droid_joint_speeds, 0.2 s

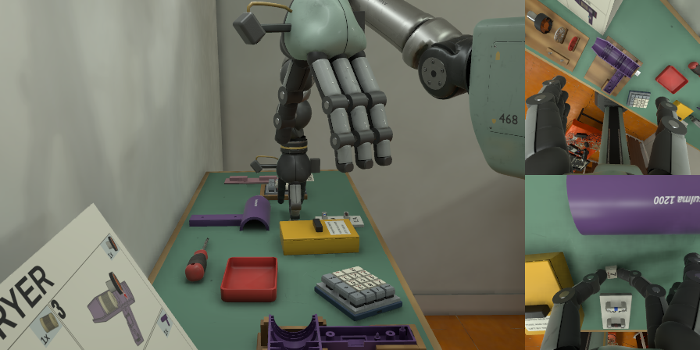R joints -11 126 -20 133 -43 6 -110, 326 -441 21, 1 0 -100, -45 -89 -1, 14, tips 0 -17 144, 23 99 132, 0 14 146, -23 96 135. L joints 136 -2 -134 62 -77 60 -128, 607 65 303, 0 0 -100, 0 -100 0, 126, tips 0 76 145, 23 -74 147, 0 -74 147, -23 -74 147. Torso joints 632. Base. Camera 921 519 407, -46 -85 -25, -88 48 -2

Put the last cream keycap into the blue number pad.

[0.26, 0.04, -0.05, 0.03, -0.13, 0.15, 0.88, 0.92, 0.000, 0.000, 0.000, 0.000, 0.000, 0.000, 0.000, 0.000, 0.000, 0.000, 0.000, 0.000, 0.00, 0.00, 0.00, 0.00, 0.00, 0.00, 0.00, 0.00, 0.000, 0.000, 0.000, 0.000, 0.000, 0.000, 0.000, 0.000, 0.000, 0.000, 0.000, 0.000, 0.000, 0.000, 0.000, 0.00]
